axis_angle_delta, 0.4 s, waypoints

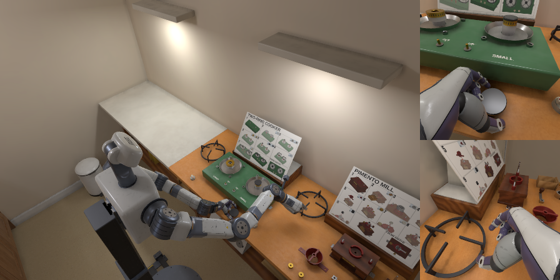R 761 -397 977, 58 2 -82, 3 -100 0, 36, tips 15 11 124, 15 82 126, 6 43 74, -10 40 66, -22 40 59. L 510 -116 874, 31 -53 -79, -86 -51 0, 46, tips 16 -5 125, 15 -88 126, 6 -43 74, -10 -40 66, -22 -39 60. Base. Camera -112 -878 2323, 43 62 -66, 76 -64 -11

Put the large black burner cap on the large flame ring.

right position: 0.1 0.0 0.0; gripper: 3.7; thumb: 0.0 0.0 0.0; middle: 0.0 0.0 0.0; ring: 0.0 0.0 0.0; little: 0.0 0.0 -0.1
left position: 0.2 0.2 -0.2; rotation: 0.86 -0.24 0.45 0.1; gripper: 2.2; thumb: -0.1 -0.9 0.0; index: 0.1 1.1 0.0; middle: 0.0 0.0 -0.1; ring: 0.0 -0.1 0.0; little: 0.1 0.0 -0.1
base: 0.0 0.0 0.0
